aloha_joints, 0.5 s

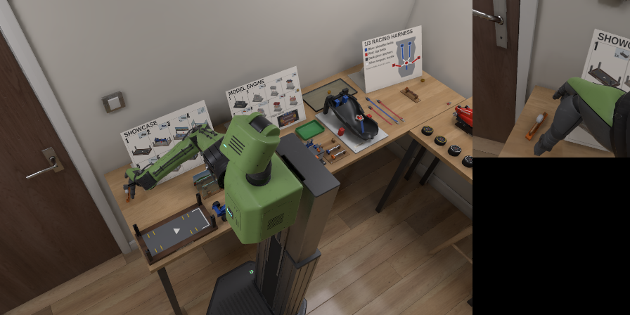R joints -23 53 93 -68 125, 343 -588 83, 32 -16 -93, -11 -98 13, 68, tips 15 -11 123, 16 101 125, 6 44 74, -10 40 66. Torso joints 818. Base. Camera 400 496 1447, -31 -56 -77, -87 50 0
[-0.398, 0.931, 1.631, -1.184, 2.185, 0.71, 0.015, -0.011, 0.123, 0.016, 0.101, 0.125, 0.006, 0.044, 0.074, -0.010, 0.040, 0.066, 0.818, 0.000, 0.000, 0.000]

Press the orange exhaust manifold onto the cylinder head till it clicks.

[-0.367, 0.886, 1.561, -1.176, 2.442, 0.71, 0.015, -0.011, 0.123, 0.016, 0.104, 0.124, 0.006, 0.044, 0.073, -0.010, 0.040, 0.065, 0.818, 0.000, 0.000, 0.000]
